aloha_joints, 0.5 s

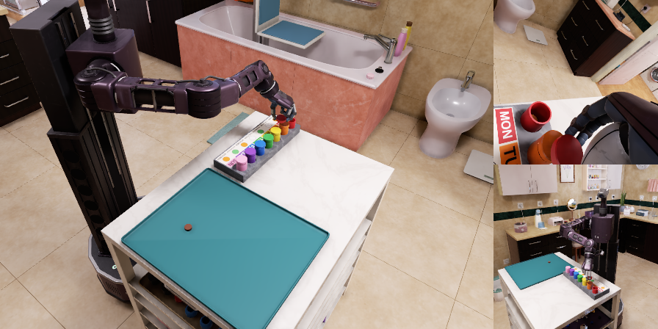R joints 93 12 -100 81 -120 67 -108, 595 52 105, -1 0 -100, 99 11 -1, 30, tips 13 15 104, 20 58 105, 5 57 105, -8 35 47, -18 35 43. Torso joints 618. Base. Camera 559 -996 823, -6 74 -67, 100 9 1
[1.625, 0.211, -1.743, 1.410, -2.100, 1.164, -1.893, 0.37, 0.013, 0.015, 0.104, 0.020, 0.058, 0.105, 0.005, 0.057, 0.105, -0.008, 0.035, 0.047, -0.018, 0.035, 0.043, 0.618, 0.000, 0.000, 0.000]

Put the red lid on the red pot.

[1.535, -0.038, -1.702, 0.993, -2.121, 1.126, -1.984, 0.19, 0.013, 0.028, 0.102, 0.019, 0.051, 0.104, 0.005, 0.051, 0.103, -0.009, 0.036, 0.047, -0.018, 0.034, 0.043, 0.619, 0.000, 0.000, 0.000]
